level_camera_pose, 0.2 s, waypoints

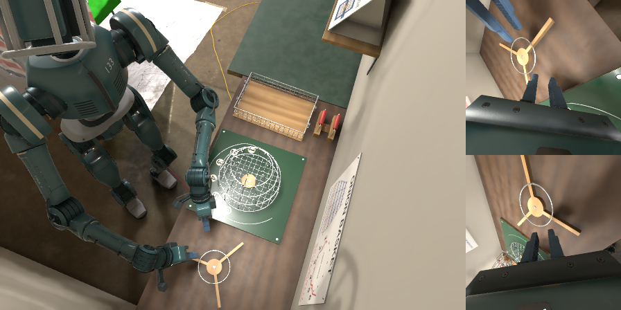R -107 1208 174, 56 81 14, -80 58 -16, 20. L -59 1213 284, 12 82 -56, -19 57 80, 22. Base. Camera 1297, 3 91 42, 100 -3 0
R473802293556581514420558484020 L485803321512582444481557580022 B500500500

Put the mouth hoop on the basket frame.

R471807286556582511419558486023 L489807312510582444486557581022
